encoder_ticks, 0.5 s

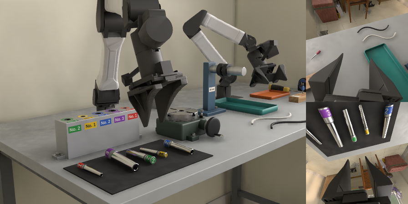R joints -18 30 69 63 82 -18, 481 -429 110, 34 3 -94, -2 100 2, 45. L joints -46 -39 157 35 44 116, 298 331 108, 73 -28 -63, -44 -89 -12, 75. Camera 1121 -933 316, -77 61 -20, 62 78 -2
1840,2386,2835,2760,2985,1846,45,1526,1603,3838,2451,2551,3365,75

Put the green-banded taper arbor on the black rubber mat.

1837,2366,2850,2743,2976,1850,45,1526,1603,3838,2451,2551,3365,75
